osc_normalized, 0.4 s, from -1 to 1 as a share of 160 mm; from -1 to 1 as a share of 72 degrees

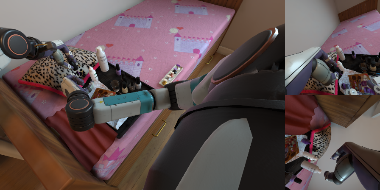R 533 -207 198, 42 -84 -36, 90 44 2, 26, tips 15 16 122, 15 79 123, 6 36 87, -8 31 79, -18 32 70. L 602 -221 251, -11 -23 -97, -68 73 -10, 15, tips 15 -29 122, 24 -60 122, 6 -59 122, -8 -29 64, -17 -31 56. Camera 117 -59 614, 36 -47 -81, -79 -61 0

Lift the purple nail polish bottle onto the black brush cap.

[-0.069, -0.095, -0.052, 0.209, 0.027, -0.060, 0.42, 0.000, 0.000, 0.000, 0.000, 0.000, 0.000, 0.000, 0.000, 0.000, 0.000, 0.000, 0.000, 0.000, 0.000, 0.000, 0.043, 0.052, 0.065, -0.064, -0.036, 0.051, 0.99, 0.006, -0.003, 0.000, 0.000, 0.000, 0.000, 0.002, 0.009, -0.007, 0.000, 0.000, 0.000, 0.000, 0.000, 0.000]
